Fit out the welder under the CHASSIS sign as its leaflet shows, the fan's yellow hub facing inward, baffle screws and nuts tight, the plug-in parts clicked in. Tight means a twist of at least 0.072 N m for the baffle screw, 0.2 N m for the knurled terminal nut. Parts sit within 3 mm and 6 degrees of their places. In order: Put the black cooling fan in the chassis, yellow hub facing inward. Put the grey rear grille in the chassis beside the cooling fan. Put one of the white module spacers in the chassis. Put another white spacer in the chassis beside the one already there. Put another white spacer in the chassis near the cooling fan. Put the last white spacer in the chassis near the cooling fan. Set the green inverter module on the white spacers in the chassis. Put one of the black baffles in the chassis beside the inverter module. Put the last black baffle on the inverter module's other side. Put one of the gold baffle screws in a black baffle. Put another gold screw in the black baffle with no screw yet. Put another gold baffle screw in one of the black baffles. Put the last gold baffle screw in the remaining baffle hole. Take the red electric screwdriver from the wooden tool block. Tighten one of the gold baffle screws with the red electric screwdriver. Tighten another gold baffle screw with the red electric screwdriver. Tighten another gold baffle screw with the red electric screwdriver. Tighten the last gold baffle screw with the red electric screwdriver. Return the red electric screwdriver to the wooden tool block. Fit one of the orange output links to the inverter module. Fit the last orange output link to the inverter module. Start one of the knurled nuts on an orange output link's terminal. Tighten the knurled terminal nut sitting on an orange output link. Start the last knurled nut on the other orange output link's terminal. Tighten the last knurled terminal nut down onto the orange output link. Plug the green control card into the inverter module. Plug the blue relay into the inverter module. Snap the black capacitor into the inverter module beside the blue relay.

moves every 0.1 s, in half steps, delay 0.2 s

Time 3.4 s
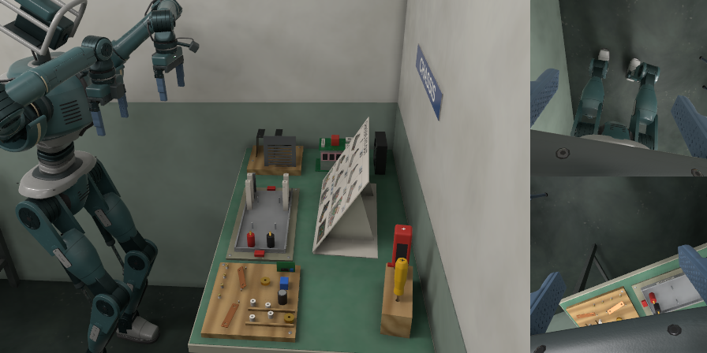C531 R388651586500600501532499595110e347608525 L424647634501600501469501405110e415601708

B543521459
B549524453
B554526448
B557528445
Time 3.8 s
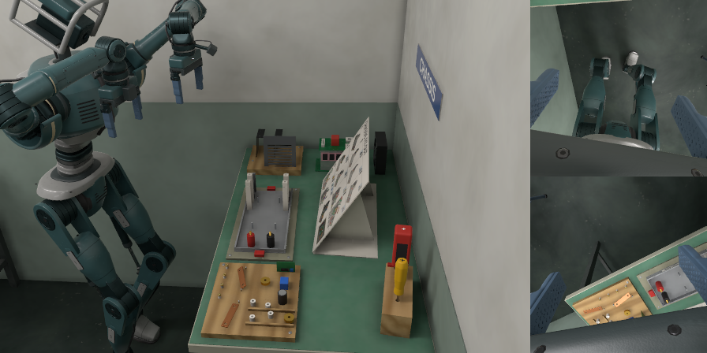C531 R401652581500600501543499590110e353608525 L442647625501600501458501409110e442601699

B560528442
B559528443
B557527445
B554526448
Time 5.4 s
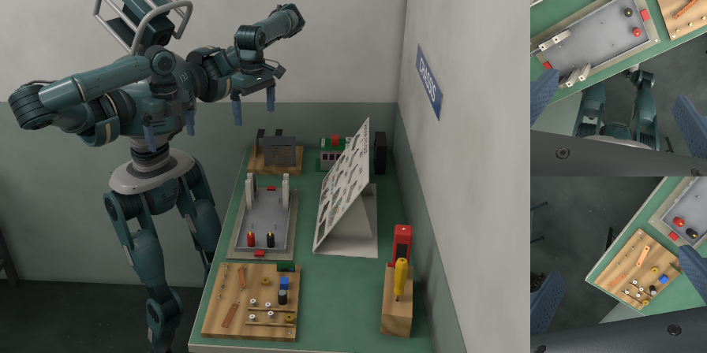C531 R433652557500600501572499569110e368608522 L487647583501600500429501430110e512601653

L520506518500488500460
L543512540500474500460
L562518558498462501461
L574520567498454501500e523522586
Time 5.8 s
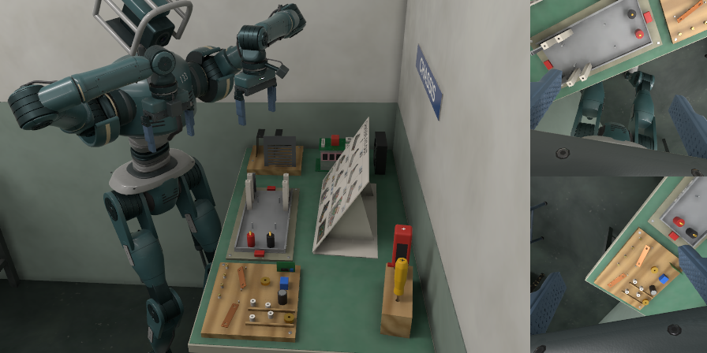C531 R433652557500600501572499569110e368608522 L491649587501600500435501424096e515602658

L579522573498452499500e518526589
L579522573500452500500e513530585
L579524573500450500500e509534582
L579522571498450499500e504536578
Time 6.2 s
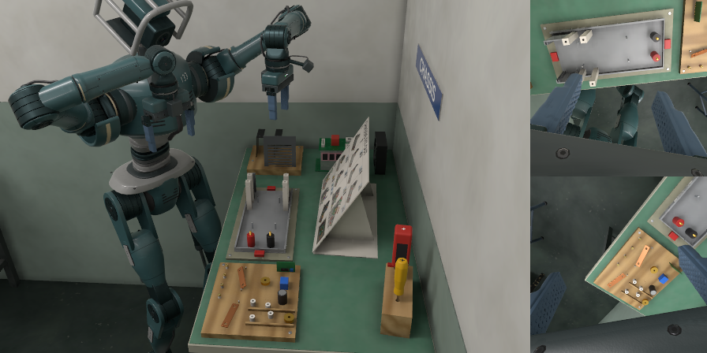C531 R433652557500600501572499569110e368608522 L508653603501600499466499406066e519608677

L581522574498450499500e501540575
L581522574500452500500e498542570
L579522571500452500500e497544562
L579522571498452499500e492540556
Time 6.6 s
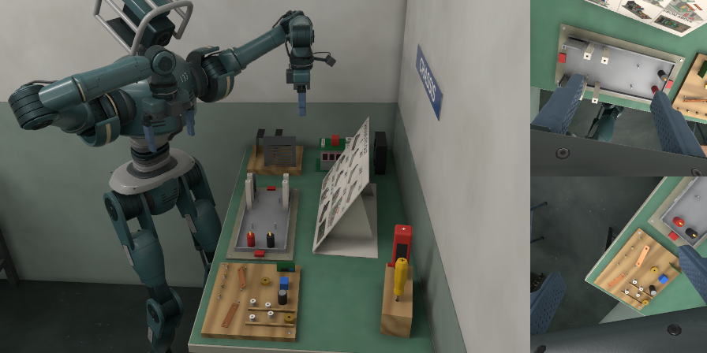C531 R433652557500600501572499569110e368608522 L525658619501600498503497400066e519617694

L579522571498452499500
L579522571499452498500
L581524574501450498500
L581522574501450498500
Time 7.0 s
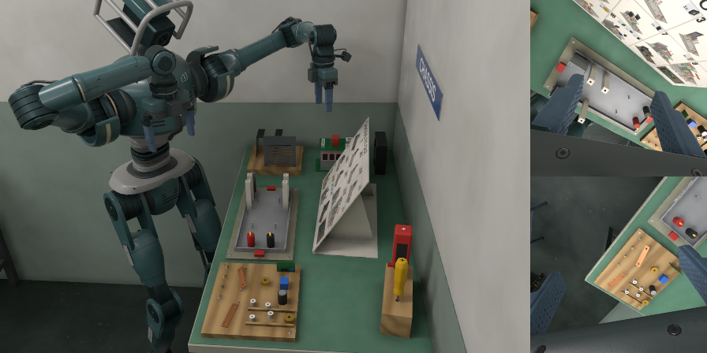C531 R433652557500600501572499569110e368608522 L542663634502600496538496408066e517626705

L581522572501452498500
L581522572499452498500
L581522574499452498500
L581522574499452498500e495506509
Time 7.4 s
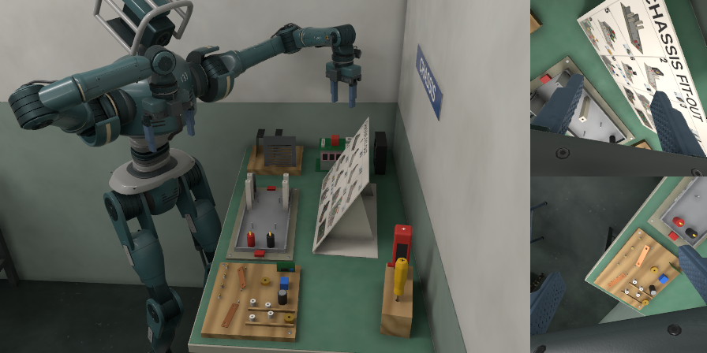C531 R433652557500600501572499569110e368608522 L560668650504600497569495428066e516633711

L581522572499452498500
L583520572499450498500
L581522572501452498500
L580520569501454496500
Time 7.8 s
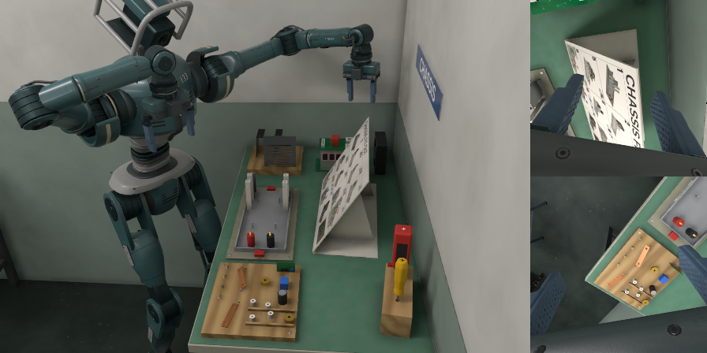C531 R433652557500600501572499569110e368608522 L577673667505600498591494458066e515634712

L567516557499460496500
L548512541499472498500
L525506520501486498500
L510500503501496498500
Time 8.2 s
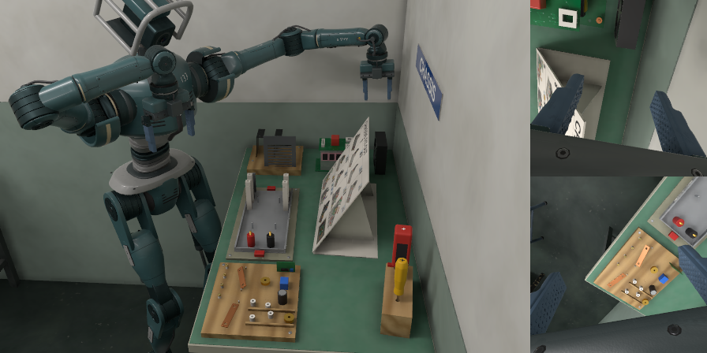C531 R433652557500600501572499569110e368608522 L591677680507600499599493486066e518633708

hold
L501498498
hold
hold
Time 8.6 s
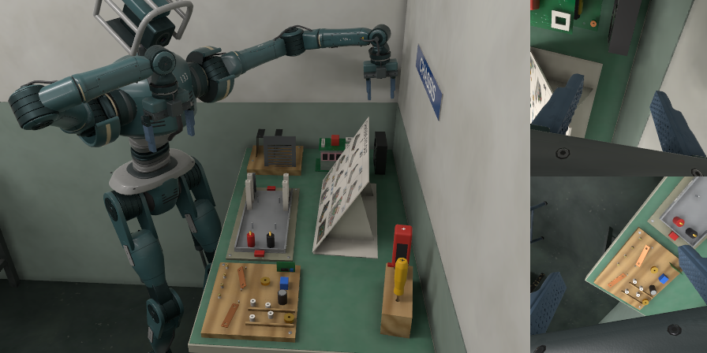C531 R433652557500600501572499569110e368608522 L592677680508600499599492488066e518632707

L510512517
L519528535
L522554538
L518576530
L510590517
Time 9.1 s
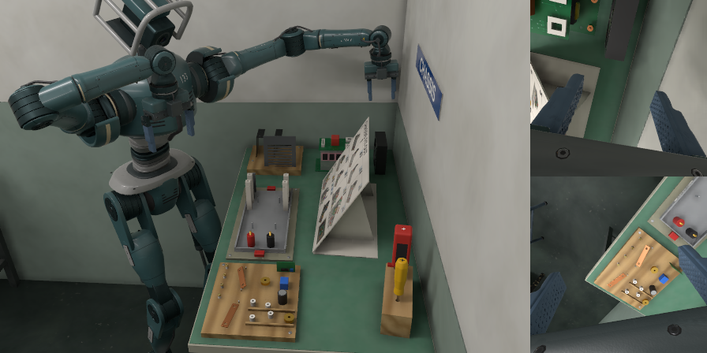C531 R433652557500600501572499569110e368608522 L595681685508600499599492488066e519634706

L504596507
L502598501
L500594500
L500576500
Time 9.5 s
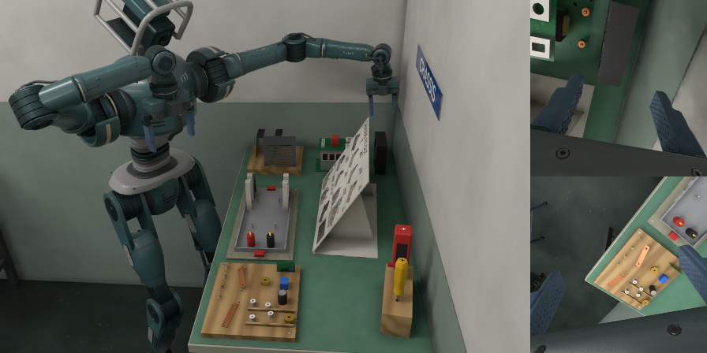C531 R433652557500600501572499569110e368608522 L597701688508600499599492488066e520640705

L500554500
L500528500
hold
hold
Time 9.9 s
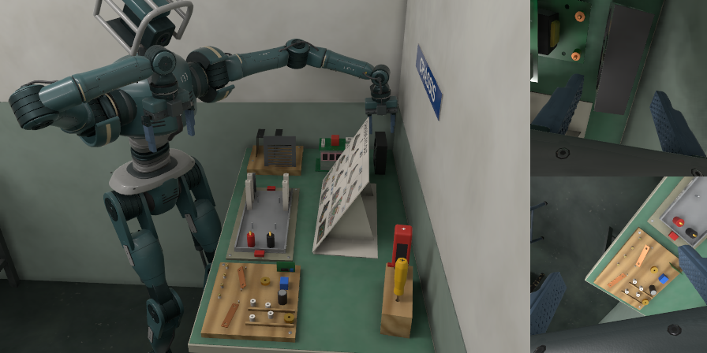C531 R433652557500600501572499569110e368608522 L597716688508600499599492488066e521643704

hold
L500518500
L501536498
L502544499502500501500
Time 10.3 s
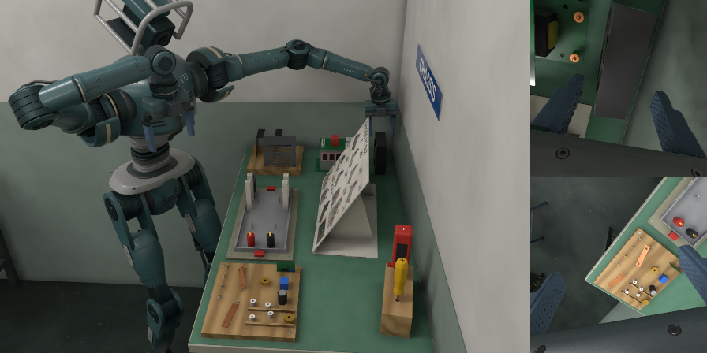C531 R433652557500600501572499569110e368608522 L597716688508600499599492488066e521643703

L502540501
L500538500
L500534500
L500522500
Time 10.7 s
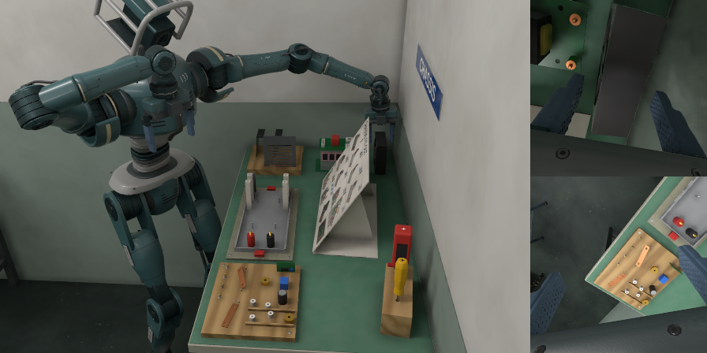C531 R433652557500600501572499569110e368608522 L597725688507600500599493487066e523647700

hold
hold
L500498500500500500460
L500500500500500500460
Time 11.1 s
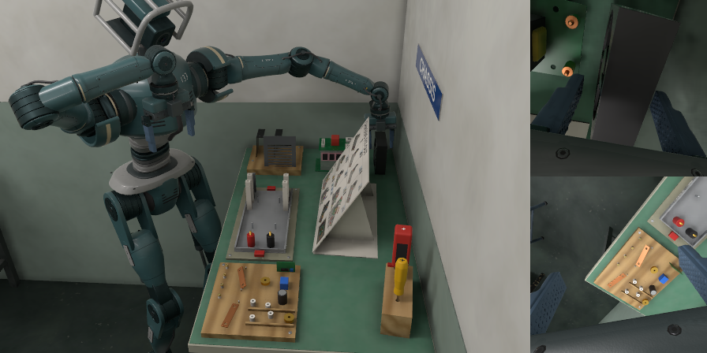C531 R433652557500600501572499569110e368608522 L597729688508600500599492487066e523648699

L500500500500500500460
L500500500500500500460
L500500500500500500460
L500500500500500500460
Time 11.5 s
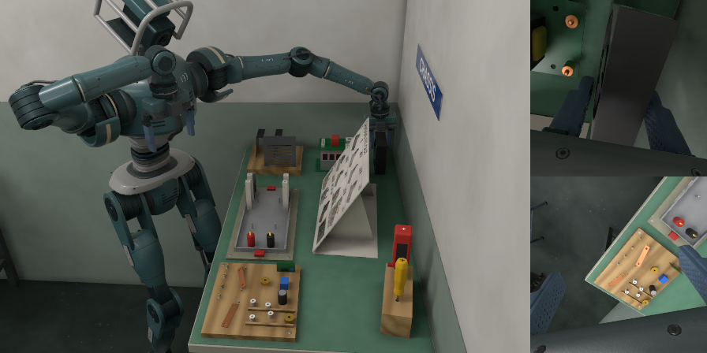C531 R433652557500600501572499569110e368608522 L597729688508600500599492488039e523648699

L500500500
hold
hold
L500476500
L499450498
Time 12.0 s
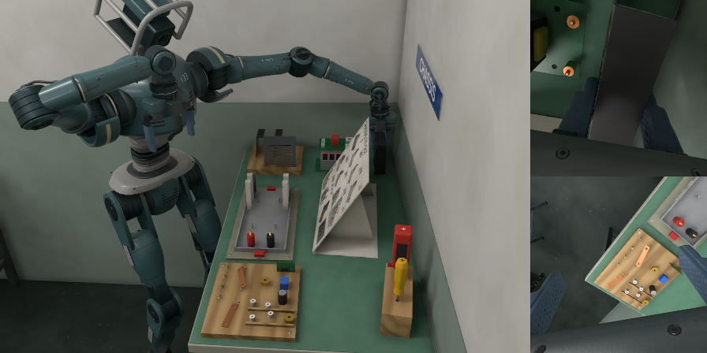C531 R433652557500600501572499569110e368608522 L597729688507600500599493488039e523648699

L493424494500506500500
L487408488499510502500
L482398482500514500500
L479394479500518500500
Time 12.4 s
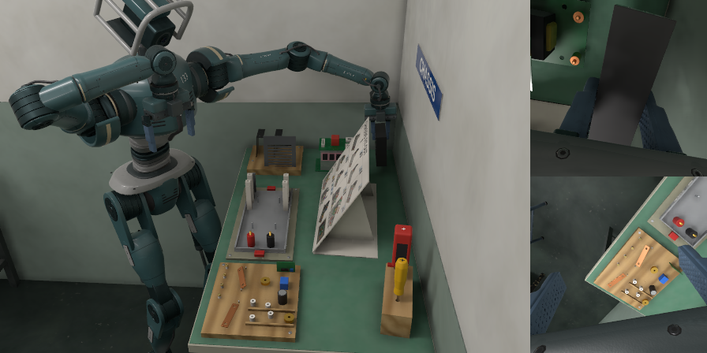C531 R433652557500600501572499569110e368608522 L595715686507600500598493484037e520643705

L477392479500518500500
L478392477499518502500
L478392477499518502500
L478392477500518500500
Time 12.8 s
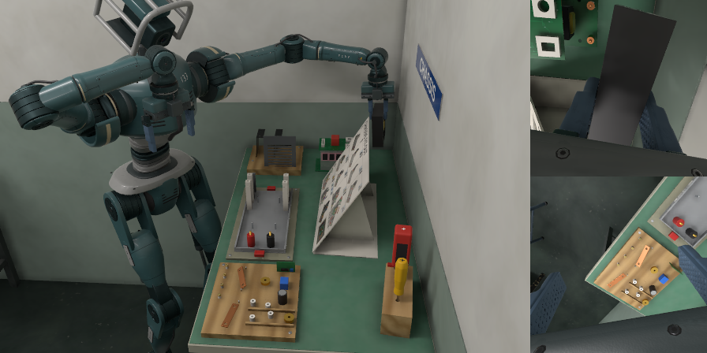C531 R433652557500600501572499569110e368608522 L591692682507600499596493471038e517639710

L479392479502518501500
L478392477502518501500
L472402469500524500500e501468490
L461420462500532500500
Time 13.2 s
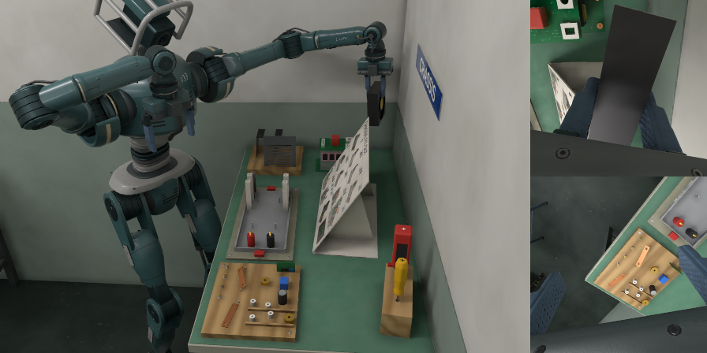C531 R433652557500600501572499569110e368608522 L586669677506600498591494459038e517634709

L443452446501546502500
L430484434503556503500
L424498426501562502500
L422502425501564502500
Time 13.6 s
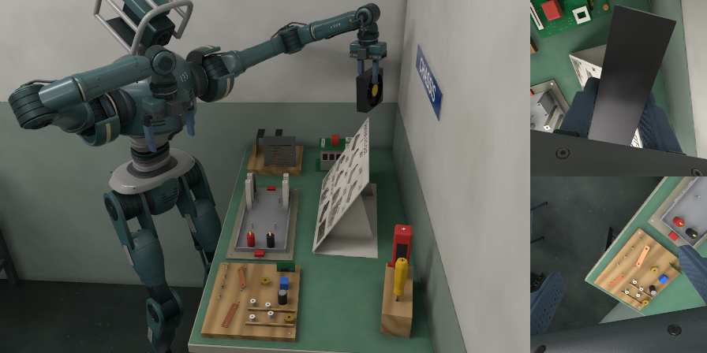C531 R433652557500600501572499569110e368608522 L575658666505600498573495432038e516632710

L420502425502566501500
L420500425502566501500e503488490
L420500425501564502500
L422502425501562502500
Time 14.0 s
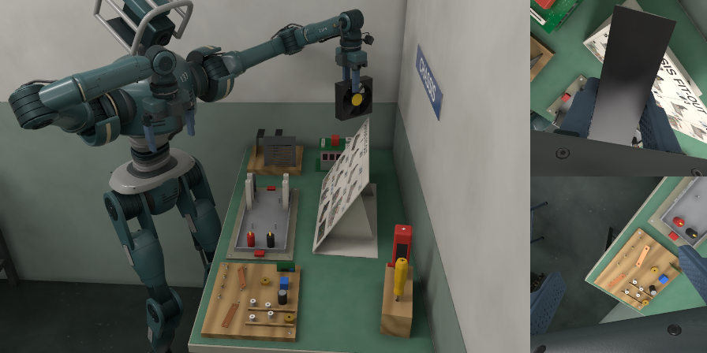C531 R433652557500600501572499569110e368608522 L558658650503600498533497406038e517631709

L426522431501560502500
L432542434502556501500
L437560438502552501500
L438570440502550501500e512496474
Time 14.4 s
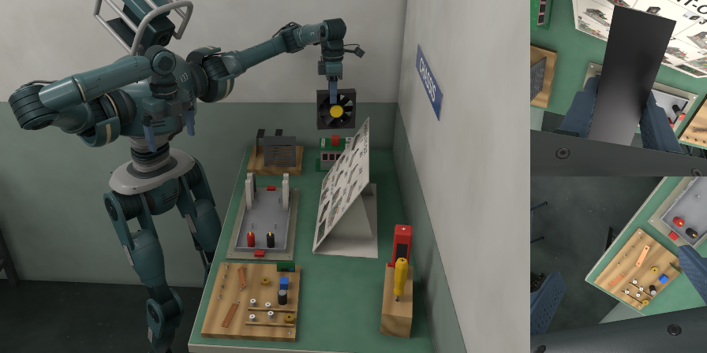C531 R433652557500600501572499569110e368608522 L542663635501600498489499401038e519630705

L440574443502550501500
L440576443500550500500
L442576443500548500500
L443574446502546501500
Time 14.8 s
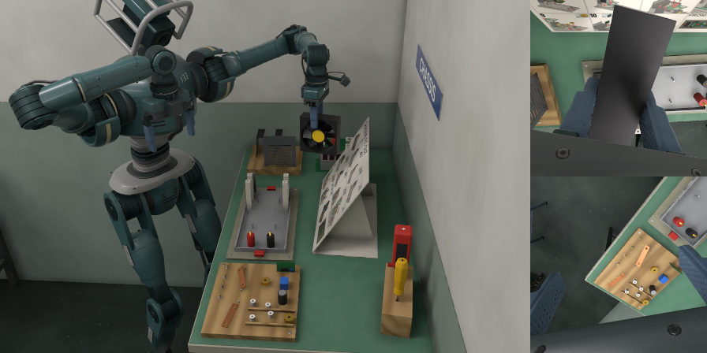C531 R433652557500600501572499569110e368608522 L530678623501600500453500411038e522629698

L453560455502538501500
L466542467499528502500
L482522482498516501500e504498480
hold
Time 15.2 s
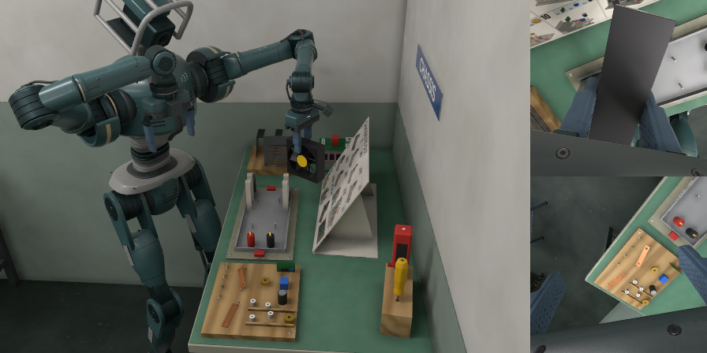C531 R433652557500600501572499569110e368608522 L520692613501600501430501428038e525630688

L498498499500500500500
hold
hold
B500497505
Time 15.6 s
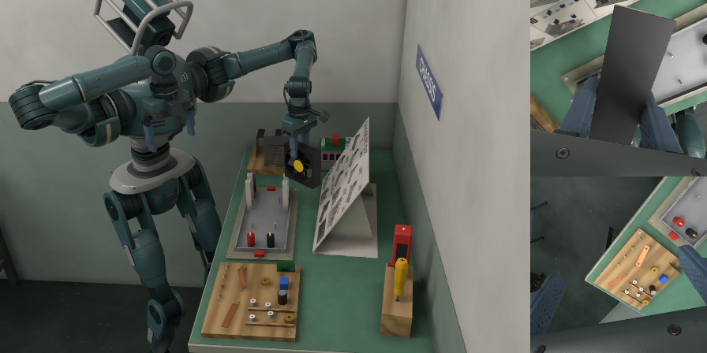C531 R433652557500600501572499569110e368608522 L519693613501600500428501430038e525630687

B501492513
L500498500 B502487523
B503482532
B503478540
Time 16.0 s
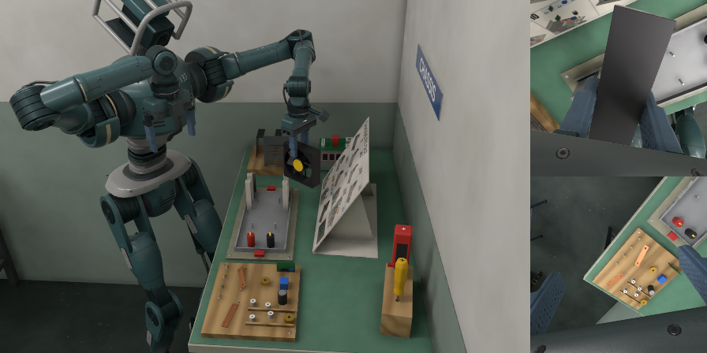C531 R434652556500600501569499572110e370608518 L518693615500600500431501428038e521630689

B504474547
B505470553
B506468558
B506466562
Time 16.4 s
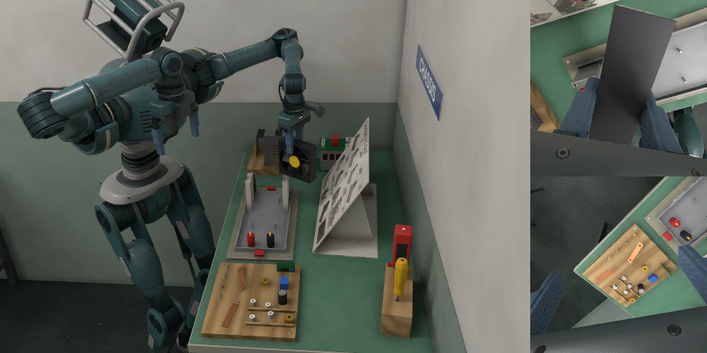C531 R439652553500600501559499581110e381608506 L514693622500600500442501419038e507630696

B507464565
B507464565
B507464566
B506465564
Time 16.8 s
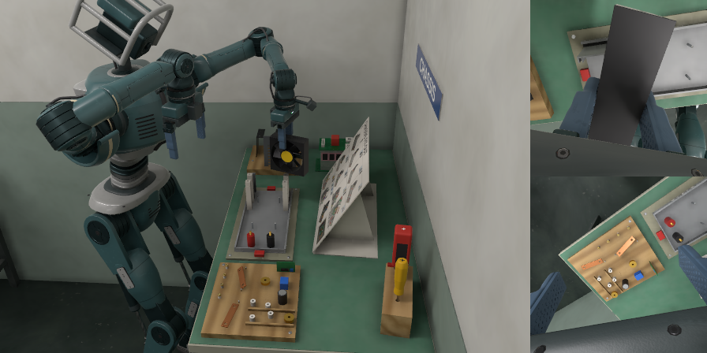C531 R447652548500600501542499591110e398608492 L507693631500600501458501409038e486630702

B506466561
B505469556
B505472551
B504476544
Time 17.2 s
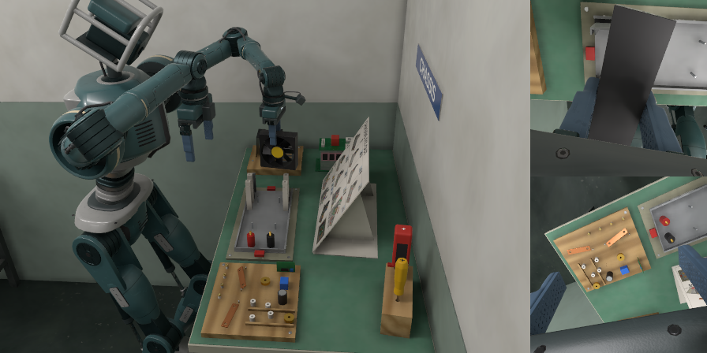C531 R454652546500600501525499597110e417608481 L498693638500600501476501403038e464630705

B504480537
B502484528
B501489519
B501495509
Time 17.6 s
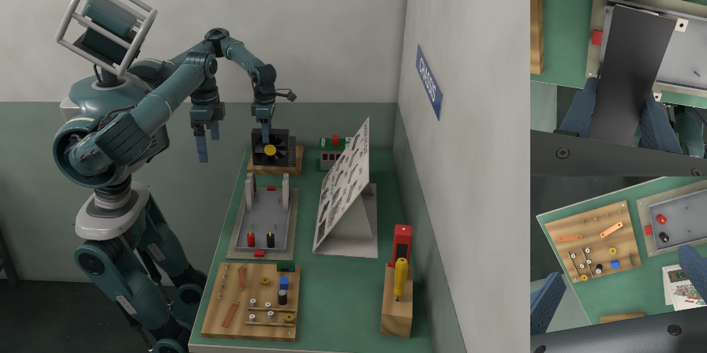C531 R459652545499600501513499599110e430608477 L492693641500600501487501401038e451630704

hold
hold
hold
hold
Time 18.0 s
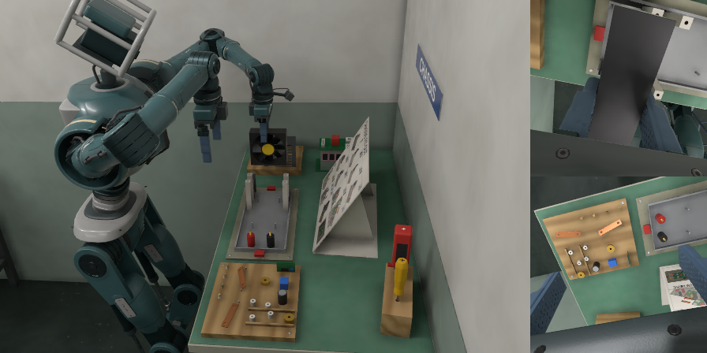C531 R460652545499600501512499599110e432608476 L492693642500600501489501401038e449630704

hold
hold
L499518504
L498538506
L498544506
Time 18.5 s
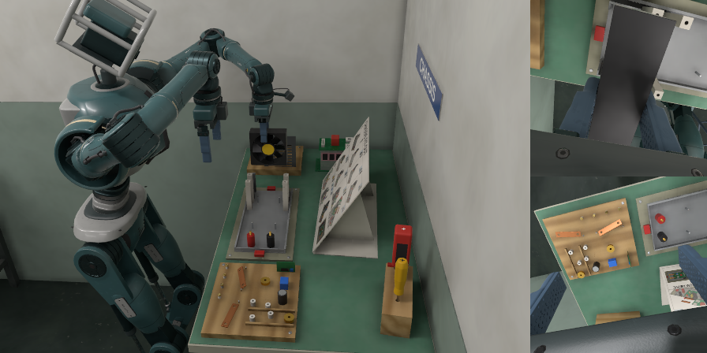C531 R460652545499600501512499599110e432608476 L492693642500600501489501401038e449630704

L499538504500498500500
L499522502
L500506500
hold
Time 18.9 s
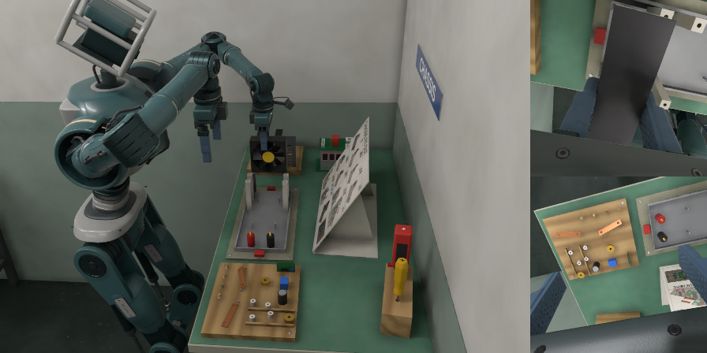C531 R460652545499600501512499599110e432608476 L491702643500600501489501401038e450633704

hold
L499506498
L495516494
L497520495
L499516498
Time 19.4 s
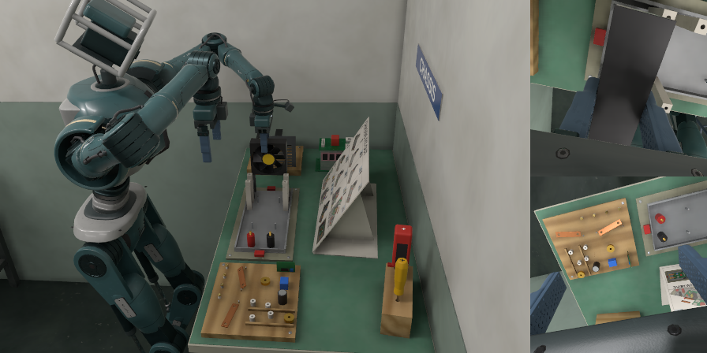C531 R460652545499600501512499599110e432608476 L491704643500600501489501401038e450634704

L500514500
L500514500
L500508500
hold
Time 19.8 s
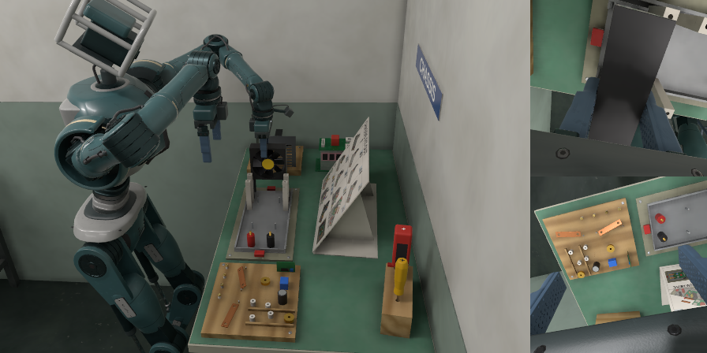C531 R460652545499600501512499599110e432608476 L491708642500600501489501401038e451635703

hold
L500524500
L500550500
L498566499e513516491
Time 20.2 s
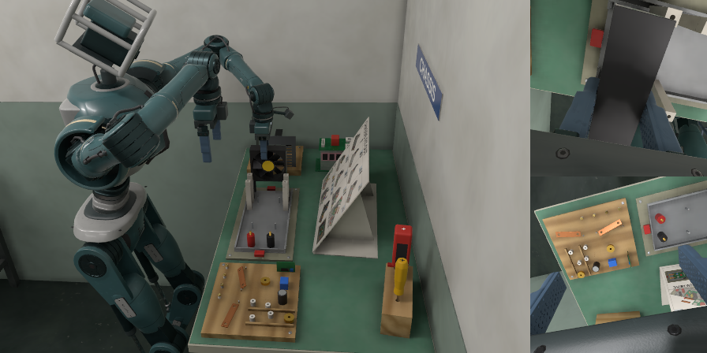C531 R460652545499600501512499599110e432608476 L491709642500600501489501401038e452636703

L500564500
L499550502
L499534502
L500516500
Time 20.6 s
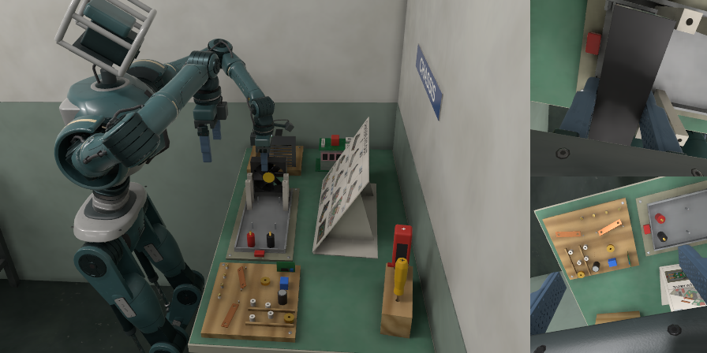C531 R460652545499600501512499599110e432608476 L491723643500600501489501401038e454640701

hold
hold
L500502500500500500520
hold
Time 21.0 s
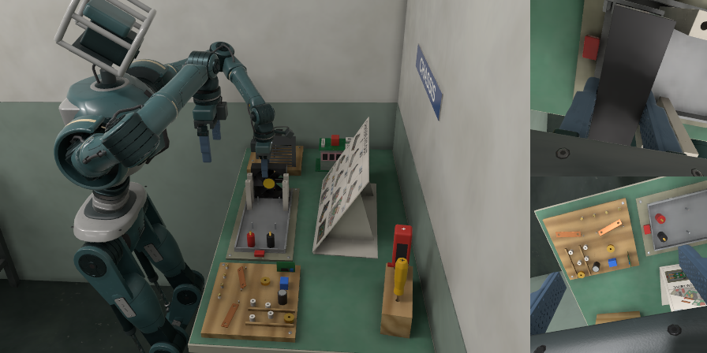C531 R460652545500600501512499599110e432608476 L491726643500600501489501401038e455641701

hold
hold
hold
hold
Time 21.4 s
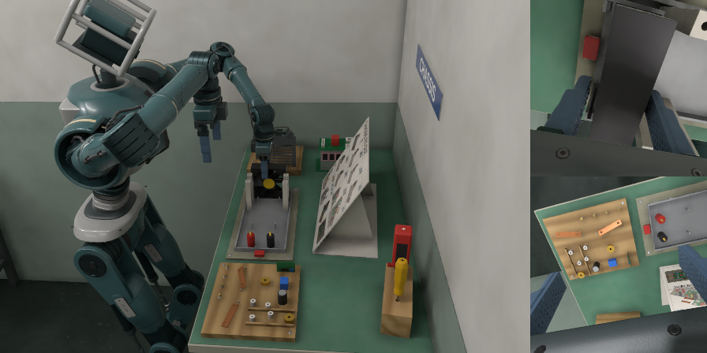C531 R460652545499600501512499599110e432608476 L491726643500600501489501401058e455641701

L500496500
L500474500
L500448500500498500500
L502442507500486500500
L506452514502470501500
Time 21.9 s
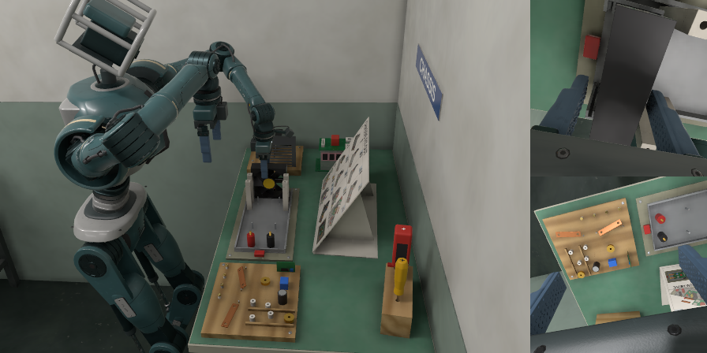C531 R460652545499600501512499599110e432608476 L491723643500600501490501401058e453639702

L510470522502454501500
L511486528499442502500e484492512
L511492532499436502500
L511492532502436501472
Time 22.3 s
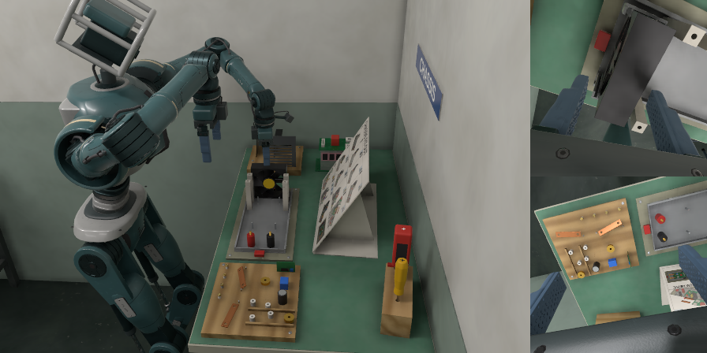C531 R460652545499600501512499599110e432608476 L492714646500600502515502401058e450637704

L512492531502436501500
L514492531502436501500
L512492531502436501500
L512492531500436500500
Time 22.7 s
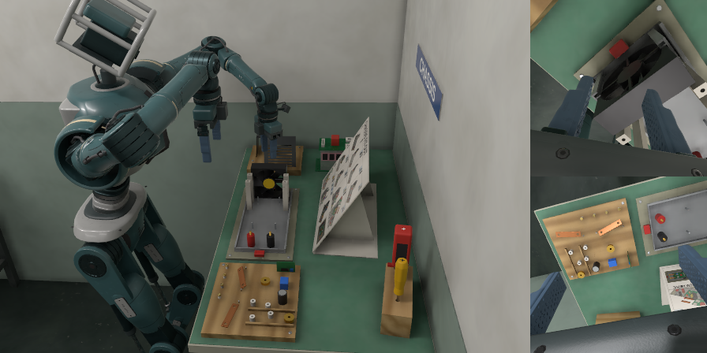C531 R460652545500600501512499599110e432608476 L495712653499600502560502420040e447637707

L512492531500438500500e490496505
L512492531502438501500
L512492531502436501500
L512492531500436500500
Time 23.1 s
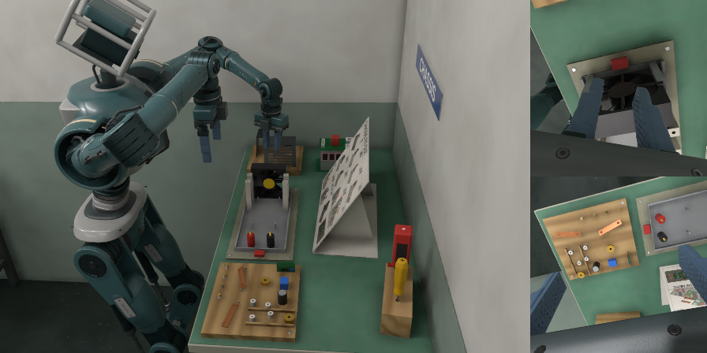C531 R460652545500600501512499599110e432608476 L497710660498600502590503456030e444637708

L512492531500436500500
L512492531500436500500
L512492531500436500500
L512492531500436500500e493496504
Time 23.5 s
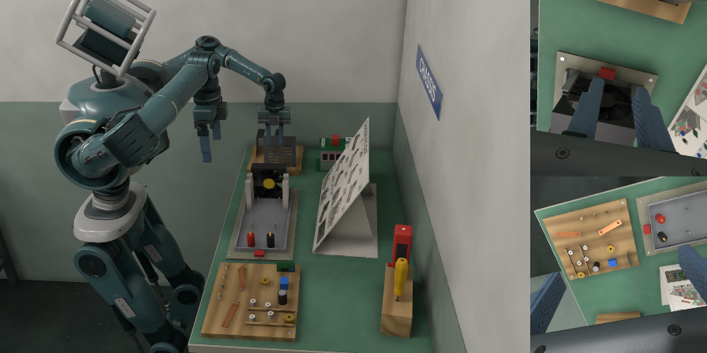C531 R460652545500600501512499599110e432608476 L500708666497600501600503503030e442638710

L512492531499436502500e493496504
L512492529500438500500e493500504
L512492529500438500500e493500504
L512492531500438500500e495500503
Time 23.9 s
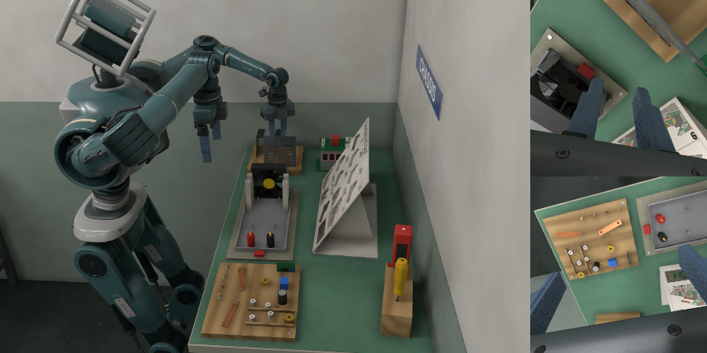C531 R460652545500600501512499599110e432608476 L502707673497600499587503550030e440637711

L514492531500436500500e495500503
L512492531500436500500e495500503
L512492531500438500500e495500503
L512492529500440500500e495500503
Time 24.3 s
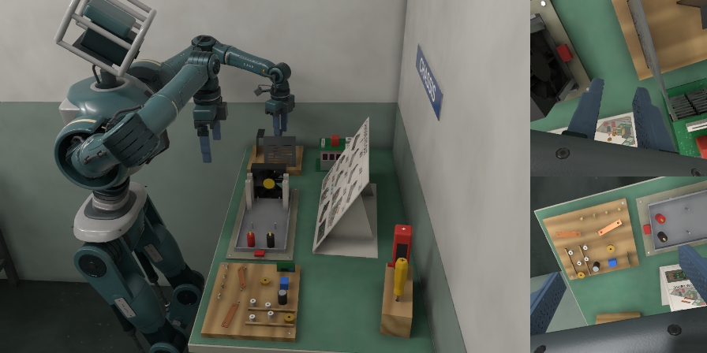C531 R460652545499600501512499599110e432608476 L505705679498600498554503584030e439637712

L512492524498448499500e498500501
L507496519498462499500e498500501
L504498509500480500500e500500500
Le502498499
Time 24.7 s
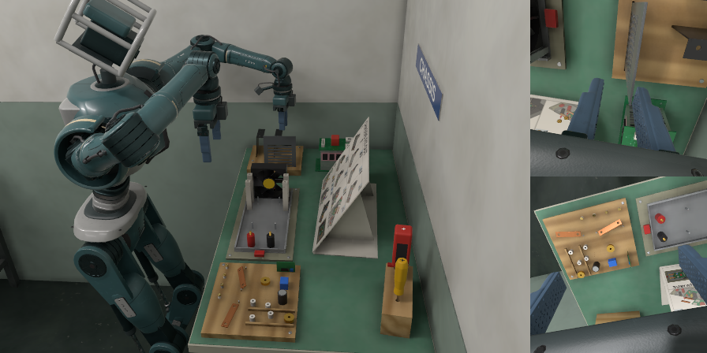C531 R460652545499600501512499599110e432608476 L508703685499600497516503599030e438637712

hold
hold
L498520506
L499538512
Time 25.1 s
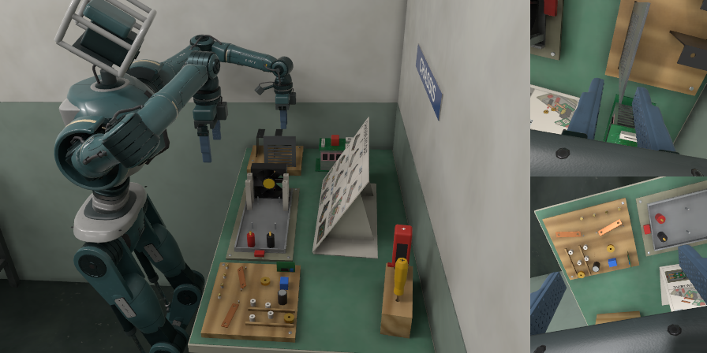C531 R460652545499600501512499599110e432608476 L508703686499600497510503599030e438637712

L498546514
L497542510
L496538505
L499534502
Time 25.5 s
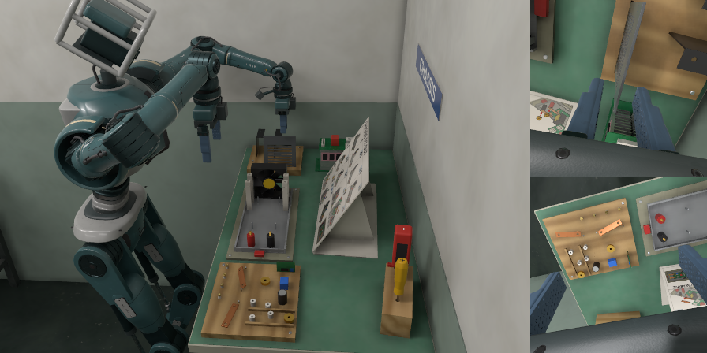C531 R460652545500600501512499599110e432608476 L507711688499600497511503599030e438639712

L501532498
L501530498
L500518500
hold
